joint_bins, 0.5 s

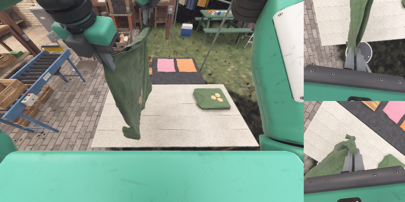R joints 122 -2 -120 44 128 -77 173, 774 31 730, 28 11 -95, 71 -69 13, 3. L joints 114 40 -69 128 113 -102 79, 390 127 732, 25 -6 -97, -25 -97 0, 3. Torso joints 934. Base. Head 0 54. Camera 130 2 915, 58 0 -81, 0 -100 0

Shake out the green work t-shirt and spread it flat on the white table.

127 128 128 126 128 128 127 0 128 128 128 127 127 128 128 0 128 128 128 128 128 128
